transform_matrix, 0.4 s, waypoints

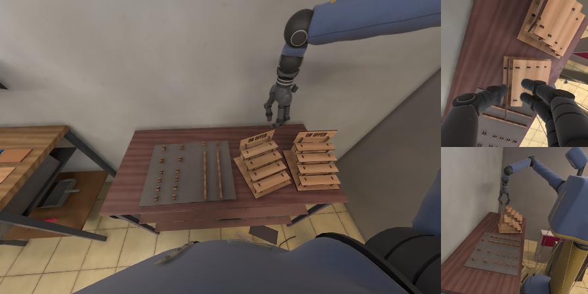R 664 -289 313, -5 -2 -100, -94 -34 6, 24, tips 0 -24 176, 15 23 178, -15 22 178. Camera 133 -10 789, 62 -3 -78, -5 -100 0
matrix: 0.337 -0.940 -0.052 0.664 -0.942 -0.336 -0.020 -0.289 0.002 0.056 -0.998 0.313; gripper: 0.024; thumb: 0.000 -0.024 0.176; index: 0.015 0.023 0.178; middle: -0.015 0.022 0.178

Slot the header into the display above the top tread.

matrix: 0.337 -0.940 -0.061 0.642 -0.942 -0.336 -0.023 -0.289 0.001 0.066 -0.998 0.344; middle: -0.015 0.023 0.178
